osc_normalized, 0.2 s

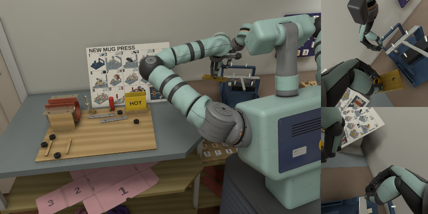R 588 -81 175, 0 0 -100, 94 34 0, 17, tips 12 23 104, 17 53 106, 3 52 105. L 499 21 184, 0 0 -100, -94 34 0, 12, tips 13 -28 104, 18 -53 105, 3 -52 105. Base. Camera -399 588 688, 80 -27 -54, -34 -94 -3

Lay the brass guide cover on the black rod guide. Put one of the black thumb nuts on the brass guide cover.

[-0.001, -0.008, 0.000, 0.006, 0.000, 0.000, 0.93, 0.000, 0.000, 0.000, 0.000, 0.000, 0.000, 0.000, 0.000, 0.000, -0.001, -0.008, 0.001, 0.000, 0.000, 0.000, 1.00, 0.000, 0.000, 0.000, 0.000, 0.000, 0.000, 0.000, 0.000, 0.000, 0.085, -0.214, -0.058]
